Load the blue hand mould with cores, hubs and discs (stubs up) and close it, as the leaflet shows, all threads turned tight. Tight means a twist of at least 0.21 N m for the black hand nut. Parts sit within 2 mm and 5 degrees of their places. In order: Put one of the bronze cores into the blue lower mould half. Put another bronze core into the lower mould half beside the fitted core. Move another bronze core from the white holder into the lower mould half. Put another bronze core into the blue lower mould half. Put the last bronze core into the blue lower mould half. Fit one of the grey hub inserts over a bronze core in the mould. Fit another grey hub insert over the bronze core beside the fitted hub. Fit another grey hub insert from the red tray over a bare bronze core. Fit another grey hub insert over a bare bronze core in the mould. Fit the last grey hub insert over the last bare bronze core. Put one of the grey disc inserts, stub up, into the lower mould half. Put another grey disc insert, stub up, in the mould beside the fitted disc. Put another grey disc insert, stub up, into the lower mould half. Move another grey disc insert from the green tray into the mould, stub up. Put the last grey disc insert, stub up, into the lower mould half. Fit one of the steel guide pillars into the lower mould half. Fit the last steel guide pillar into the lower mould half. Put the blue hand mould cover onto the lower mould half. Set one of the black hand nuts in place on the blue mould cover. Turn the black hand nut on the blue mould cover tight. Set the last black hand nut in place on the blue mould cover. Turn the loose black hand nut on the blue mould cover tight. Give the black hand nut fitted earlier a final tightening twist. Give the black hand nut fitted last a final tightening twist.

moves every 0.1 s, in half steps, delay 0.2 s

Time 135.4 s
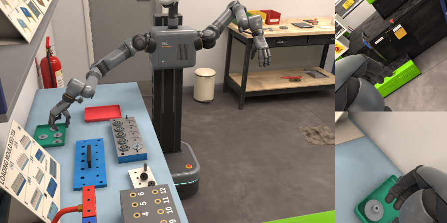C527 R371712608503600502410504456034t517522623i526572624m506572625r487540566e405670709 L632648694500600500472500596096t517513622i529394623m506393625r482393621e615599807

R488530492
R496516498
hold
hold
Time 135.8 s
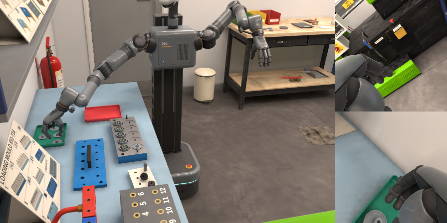C527 R365720604503600501407503463034t517522623i526572624m506572625r487540566e412669700 L632648694500600500472500596096t517513622i529394623m506393625r482393621e615599807

hold
R506508500t500506500i500496500m500495500
R511516501
R511524501m500495500
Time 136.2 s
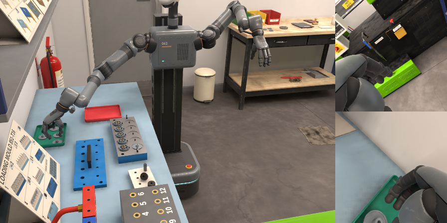C527 R365720604503600501407503463033t517522623i526572624m506572625r487540566e412670700 L632648694500600500472500596096t517513622i529394623m506393625r482393621e615599807

R506528500500500503500t500504500i500496500m500495500
R501526502t500503500m500495500
R500520500500500500500t500503500i500496500m500495500
R500510500t500504500i500496500m500495500
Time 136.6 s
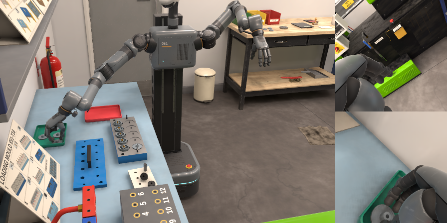C527 R367725604502600501407502463021t517528623i525567624m506565625r487540566e413672701 L632648694500600500472500596096t517513622i529394623m506393625r482393621e615599807

Rt500504500i500496500m500495500
Rt500504500i500496500m500495500
Rt500504500i500496500m500499500
Rt500499500i500496500m500501500
